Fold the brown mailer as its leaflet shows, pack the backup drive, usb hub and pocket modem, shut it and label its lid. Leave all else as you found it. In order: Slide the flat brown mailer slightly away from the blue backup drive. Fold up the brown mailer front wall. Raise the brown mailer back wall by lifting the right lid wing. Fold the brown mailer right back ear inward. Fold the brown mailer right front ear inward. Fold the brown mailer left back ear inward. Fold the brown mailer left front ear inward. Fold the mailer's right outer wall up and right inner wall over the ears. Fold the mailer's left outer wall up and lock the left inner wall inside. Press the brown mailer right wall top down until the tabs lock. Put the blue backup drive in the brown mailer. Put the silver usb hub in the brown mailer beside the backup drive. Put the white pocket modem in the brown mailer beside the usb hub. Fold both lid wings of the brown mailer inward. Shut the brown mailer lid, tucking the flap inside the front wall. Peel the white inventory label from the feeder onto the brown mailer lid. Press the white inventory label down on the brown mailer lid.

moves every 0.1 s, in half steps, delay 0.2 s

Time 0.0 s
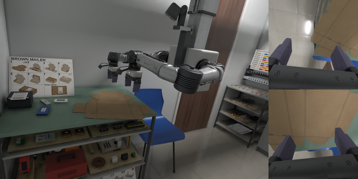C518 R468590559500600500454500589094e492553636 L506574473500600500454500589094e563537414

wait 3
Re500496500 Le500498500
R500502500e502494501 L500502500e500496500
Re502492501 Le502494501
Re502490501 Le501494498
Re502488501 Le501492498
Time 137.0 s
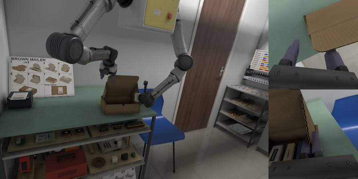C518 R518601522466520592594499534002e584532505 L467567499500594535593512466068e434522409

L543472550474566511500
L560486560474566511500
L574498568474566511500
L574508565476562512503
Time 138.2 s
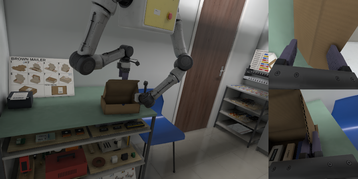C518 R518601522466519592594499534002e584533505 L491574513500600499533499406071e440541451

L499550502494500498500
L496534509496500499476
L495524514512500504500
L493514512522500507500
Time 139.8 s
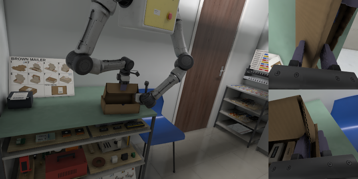C518 R521599516467520592594498534024e587529502 L492589513492596525530527409040e439539441

R597442507485490484504 L504544475538498513503
R565456523474482471500 L503542480532500511500e509494472
R530470533467476460510 L502540481526500509513
R514478535462472454500e577446540 L502538481
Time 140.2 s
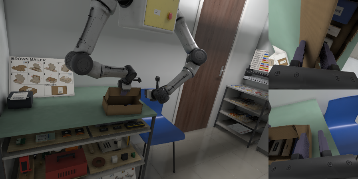C518 R539587514465530588592494539024e610517505 L493597509482584551527554421036e442538433

R512480534459472454510e564466568 L503534480502498501524
R510478533461472456500e551486595 L503522482490498497500
R512478534461472456504e539490592 L502514484482500494516
R513480532460472453500e529488572 L503508482473500490500
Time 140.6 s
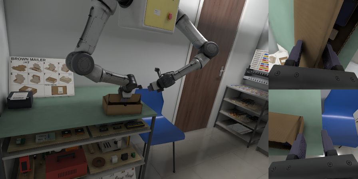C518 R543583521464564568578480559038e624509519 L494604505480579557526561425058e444538431

R516480529459472452505e518494563 L504508481464500488505
R514478528459472454500e507506568 L504510481452500484500
R515478526462474457500 L504514481443500480500
R510486517476482472500 L504518485441500479500
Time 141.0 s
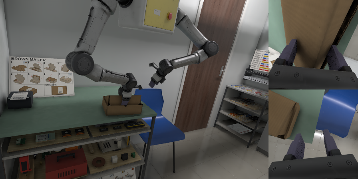C518 R546578527479589540557478579047e628508533 L495605502486591540529542414076e442538433

R504496505490492487500 L503520490448500483500
L502520494466498489500
L501518498485498494500
L500516497
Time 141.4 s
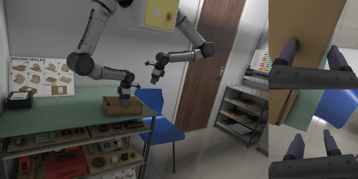C518 R547575530492597524544482588047e628509539 L496609499498600504532504405074e442540441

L498514499
L500510500
hold
L498508499497500500500
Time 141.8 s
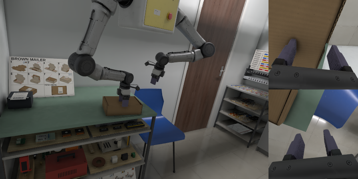C518 R547575530492597525544481588047e627509539 L496611499500600501533501405074e442541442

hold
hold
L492468497
L479434494500498503492
L440432490510494510500
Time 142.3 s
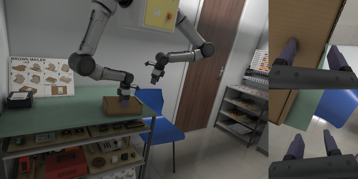C518 R547576530492597525544481588047e627509539 L496611499499600501533501405075e442540441

L400454480518490519485
L372470474522488524500
L366478475524488525484e427438441
L366480475525488524500e432434444
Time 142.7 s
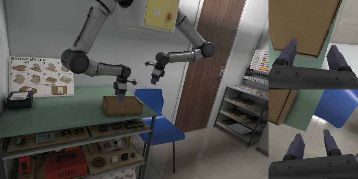C518 R547575530492597525544481588047e627509539 L478598495488599511537514408060e431533431

L369480475525488524493
L368480473524488525500
L369480475524488525495
L371482476524488525500
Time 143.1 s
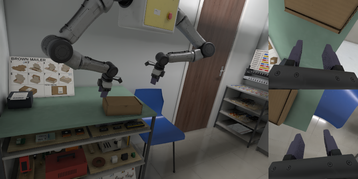C518 R547576530492597525544482588047e627509539 L451594490470592525540536416046e418519420

L373486473522488524497
L378490473523490522500
L381494476523490522500
L384498475522490521500e482464484
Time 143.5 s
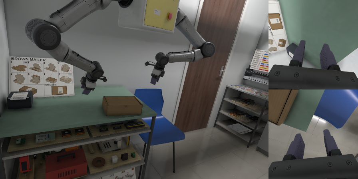C518 R547575530492597525544481588047e627509539 L428591485455582535540554425037e411507411

L388502476520490520500e484472491
L390504477519490522500e489482494
L394506478519490522500
L395508477520490520500
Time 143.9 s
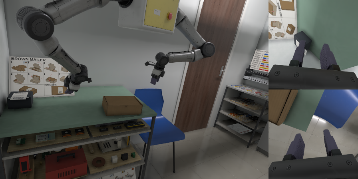C518 R547575530492597525544481588047e627509539 L404591480441568543535570438037e408501408

L394508475520490520500
L394508475520490520500
L395508477520490520500
L396508475518490519500
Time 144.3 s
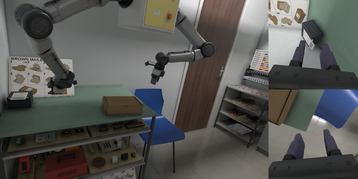C518 R547575530492597525544481588047e627509539 L381593476429552547528583451037e408501409

L395508477518490519500e500526527
L395506477520490520500e500532537
L401506479518490519500e502536541
L439504485510492513500
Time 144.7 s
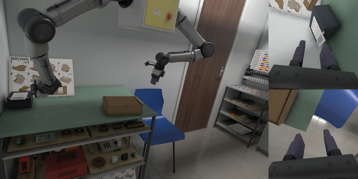C518 R547575530492597525544481588047e627509539 L359594471420535548518592465037e409507414

L476502495504496505500
hold
hold
hold
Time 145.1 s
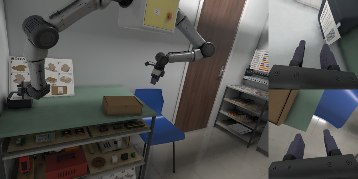C518 R547576530492597525544481588047e627509539 L349595468416525547513595472037e409510417

hold
L502526501
L499550502
L495558506
L488548509
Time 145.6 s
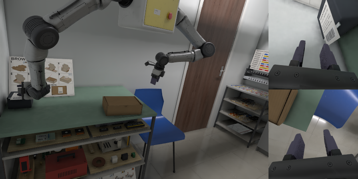C518 R547576530492597525544481588047e627509539 L349600468416525547513595472037e411514421

L480532510500498500500
L475520514
L472510514
L472508514
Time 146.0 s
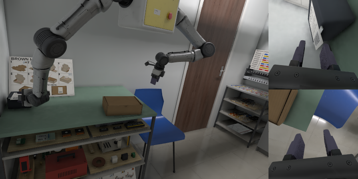C518 R547575530492597525544481588047e627509539 L346607470415525547513595472037e413521431

L484506508
L495502504
hold
L498500499500500500463
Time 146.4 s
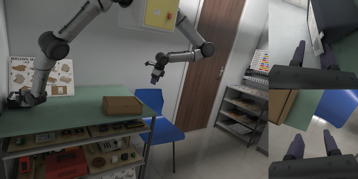C518 R547575530492597525544481588047e627509539 L341608473415525547513595472037e413523436

L500500500
hold
hold
hold
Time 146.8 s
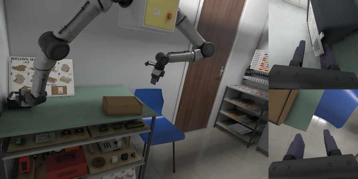C518 R547576530492597525544481588047e627509539 L341608473415525547513595472035e413523436

hold
hold
hold
hold
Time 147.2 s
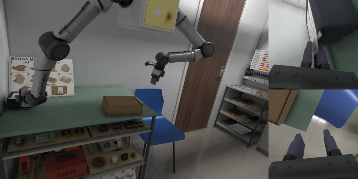C518 R547575530492597525544481588047e627509539 L342609472415525547513595472001e413523435

hold
hold
hold
L498486503
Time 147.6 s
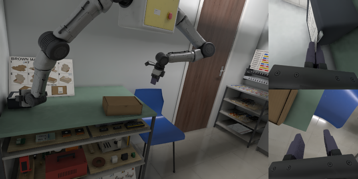C518 R547576530492597525544481588047e627509539 L342609472415525547513595472000e413523435

L498472503
L496456502
L502446501
L523438502
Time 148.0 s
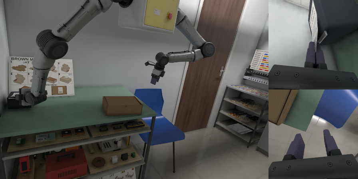C518 R547576530492597525544481588047e627509539 L341605473415525547513595472000e411519430

L548438509
L584458515502502501500
L610482520502504501500e509484464
L628496523
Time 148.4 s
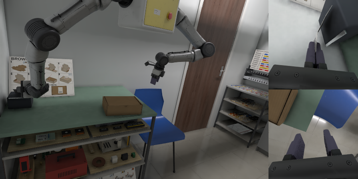C518 R547576530492597525544481588047e627509539 L350592474415525547513595472000e409509417

L626496522502504501500
L627496520
L626498522
L626498522502502501500
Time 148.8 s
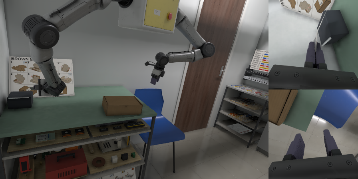C518 R547576530492597525544481588047e627509539 L376591478416525549512595472000e414510412

L625498523502504501500
L626496522e539532502
L626496522503502500500
L626496522503504500500
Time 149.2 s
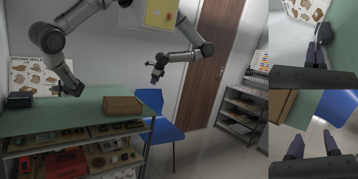C518 R547576530492597525544481588047e627509539 L399590482417524550511595472000e422516411

L624498521502504501500
L624496521
L623496522502502501500
L623496522e564538518
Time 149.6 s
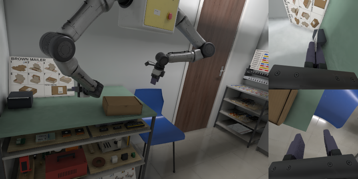C518 R547576530492597525544481588047e627509539 L425589486418524552511596473000e433524412

L624496521502502501500e566538522
L625496523502504501500
L626496522
L624496521502502501500
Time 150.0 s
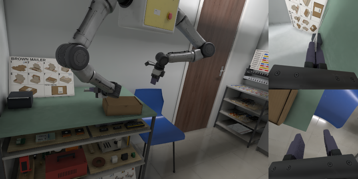C518 R547576530492597525544481588047e627509539 L454588491419523554510596474000e447532416

L624496521503502500500
L623496522
L623496522500504500500e584520538
L619500524502504501500
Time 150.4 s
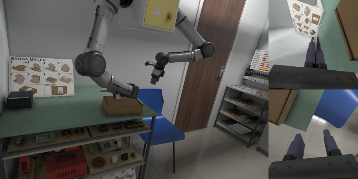C518 R547576530492597525544481588047e627509539 L480587496419522555509596475000e465537421

L607506527
L568524539506502502500
L529538544509502502500
L499530534508500503500
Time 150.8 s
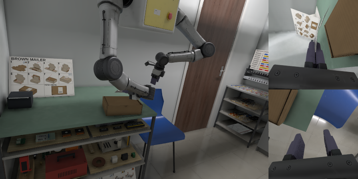C518 R547576530492597525544481588047e627509539 L500588501420521556508597476000e482540431

hold
hold
hold
L500522500503500500500
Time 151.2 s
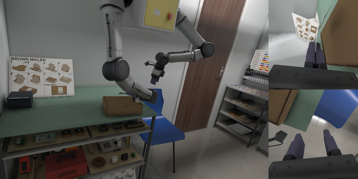C518 R547576530492597525544481588047e627509539 L501593506420517557506598480000e484542436

L500542500
L501548498498500499500
L502544494488500496500
L503540492473500490500
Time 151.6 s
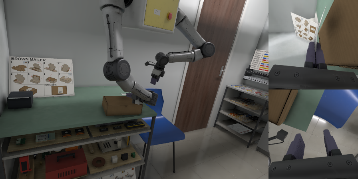C518 R547576530492597525544481588047e627509539 L501598506420516558506598481000e487542440

L503534492462500487510
L501518496473500490508
L500504497488500496512
hold
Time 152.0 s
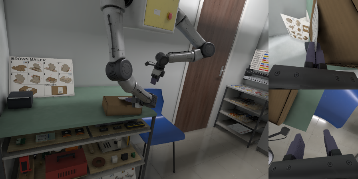C518 R547576530492597525544481588047e627509539 L502606505421532553512592463000e488542439

L500496497
L504492488
L508488476
L511488468
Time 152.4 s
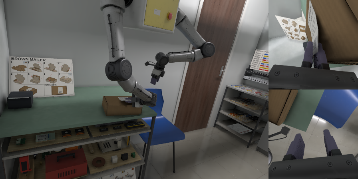C518 R547576530492597525544481588047e627509539 L502605504422534552513591461013e487541437

L510488470
L510486473
L510486473
L507492480
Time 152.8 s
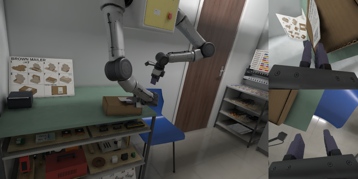C518 R547576530492597525544481588047e627509539 L504603498422534552513591461013e487540432

hold
hold
hold
L488500526491496476497e480504497
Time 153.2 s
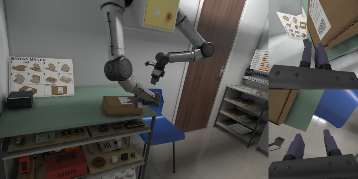C518 R547576530492597525544481588047e627509539 L505601495422534552513591461013e487539431

L477500555480492453495
L467500570476488442500
L471500568476490442500
L475498566477490440500
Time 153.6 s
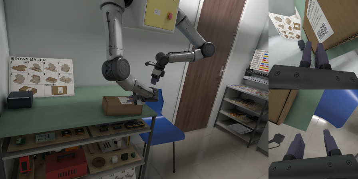C518 R547576530492597525544481588047e627509539 L502601502429554545533582454010e483540430

L474496568477490440495e478512526
L475506566479492447500
L478516563481494456500
L484530548489496472500
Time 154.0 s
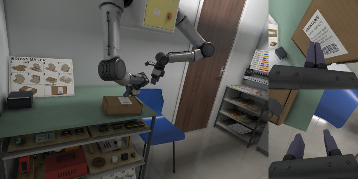C518 R547576530492597525544481588047e627509539 L496602518459587527568549446000e478542434

L490536533
L496534512
L499522504
L500516500
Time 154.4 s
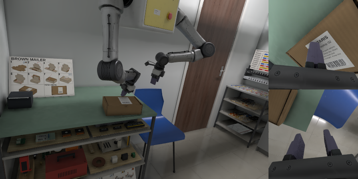C518 R547576530492597525544481588047e627509539 L493607525470593522575537445000e477544442

L501512498
L501498498
L502486494
L507484478
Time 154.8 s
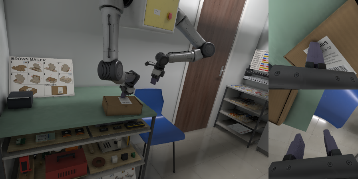C518 R547576530492597525544481588047e627509539 L493610525470593523575538445000e477544442

L513490460
L515502454
L513508462
L507512480
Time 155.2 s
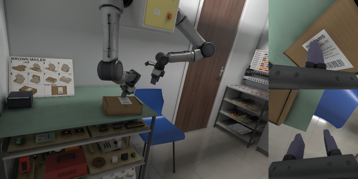C518 R547576530492597525544481588047e627509539 L495607520470593522575537445000e478543436

L502514494
L500514500
L499510502
L500498500
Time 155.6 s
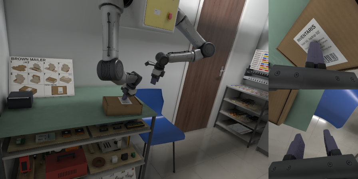C518 R547576530492597525544481588047e627509539 L496610516470593522575538445000e478542435

L501486496
L508484479
L514490461
L515502456
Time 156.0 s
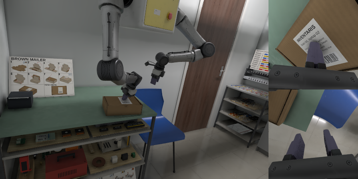C518 R547576530492597525544481588047e627509539 L497608516470593523575538445000e478542433

L512508464
L506512479
L503514492
L500514500
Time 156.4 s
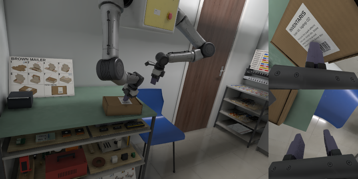C518 R547576530492597525544481588047e627509539 L499609507470593522575538445000e479540428

L499510502
L499498502e493502502
L499482502e494500498
L499458502e496496489
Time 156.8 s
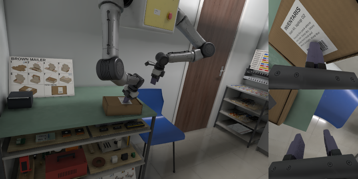C518 R547576530492597525544481588047e627509539 L500610507470593523575538445000e478540428

L495440496500500500513
L472436487
L444438475500500500530
L422442467
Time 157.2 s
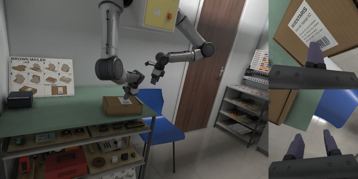C518 R547575530492597525544481588047e627509539 L499601507470593522575537445000e476538424

L415446464499500502540
L412448461499500502540
L418452463
L446468475
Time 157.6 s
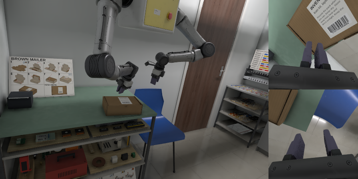C518 R547576530492597525544481588047e627509539 L483589500470593522575537445020e464533414

L479488492
hold
hold
hold
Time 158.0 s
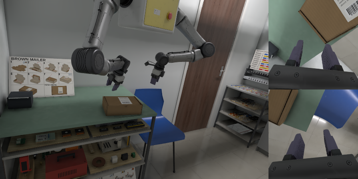C518 R547575530492597525544481588047e627509539 L474584496470593522575537445047e459531410

hold
hold
hold
hold
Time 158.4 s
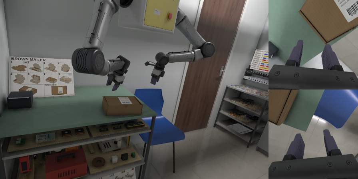C518 R547576530492597525544481588047e627509539 L474584496470593522575538445047e459531410

hold
hold
hold
hold
